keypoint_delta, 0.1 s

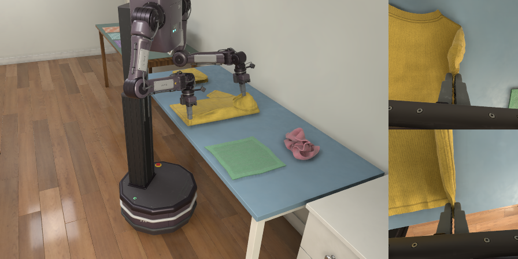R -4 849 1603, 9 98 -19, 41 -21 -89, 3. L 304 776 1767, 20 97 -14, 40 -21 -89, 3. Base. Camera 1686, 1 50 87, 100 -2 0

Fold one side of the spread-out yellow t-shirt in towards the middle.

R493504514508496483504496491 L485514533507493480504498488 B500500500
